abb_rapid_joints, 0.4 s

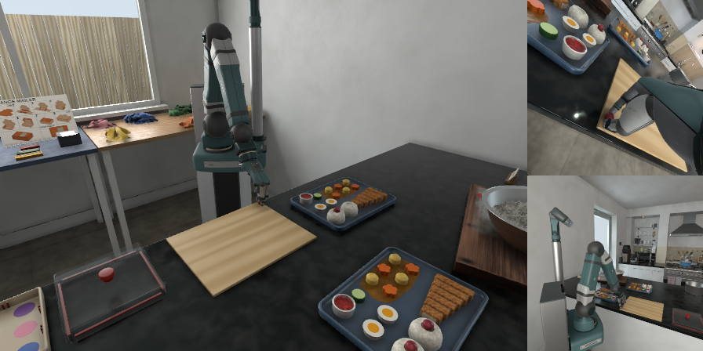R joints -23 8 145 -11 -3, 413 166 25, 1 -3 -100, 90 43 0, 6, tips 15 31 124, 16 59 125, 6 44 73. Torso joints 640. Base. Camera 1297 139 523, -91 4 -42, 5 100 -1
MoveAbsJ [-23.3,8.1,145.4,-10.5,-2.7], vmax, fine, tool0;
g_MoveTo 5.7;
Set_thumb [15.1,31.0,124.4];
Set_index [15.7,59.1,125.4];
Set_middle [5.8,44.2,73.3];
Set_torso [639.5];
Set_base [0.0,0.0,0.0];

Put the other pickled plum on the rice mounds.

MoveAbsJ [-25.6,3.3,141.8,-2.0,-2.5], vmax, fine, tool0;
g_MoveTo 0.0;
Set_thumb [15.2,35.7,123.0];
Set_index [15.7,55.8,124.1];
Set_middle [5.8,44.3,68.9];
Set_base [0.1,0.0,0.0];
